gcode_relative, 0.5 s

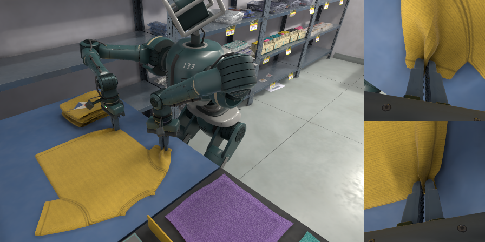R 377 -119 814, 0 -1 -100, 0 -100 1, 5. L 309 125 816, -1 0 -100, 54 -84 0, 5. Base. Camera 744 698 1416, -56 -61 -56, -74 68 0

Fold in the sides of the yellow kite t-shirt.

T1 G91 G1 X4.5 Y0.3 Z11.7 A0.2 B3.3 C0.1 S6.2
T2 G91 G1 X10.3 Y0.5 Z26.3 A-1.2 B1.8 C-0.8 S6.3
